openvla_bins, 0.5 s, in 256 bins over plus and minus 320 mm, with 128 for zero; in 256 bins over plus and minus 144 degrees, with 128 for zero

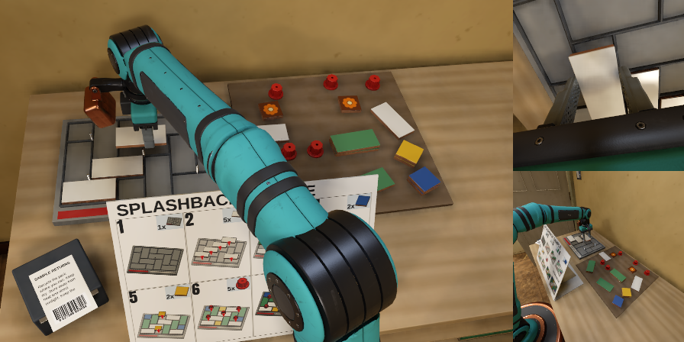R -232 -84 1056, -8 56 82, 15 82 -55, 49. Base. Camera 884, 6 -59 -81

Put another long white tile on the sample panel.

129 128 129 128 128 128 94 128 128 128
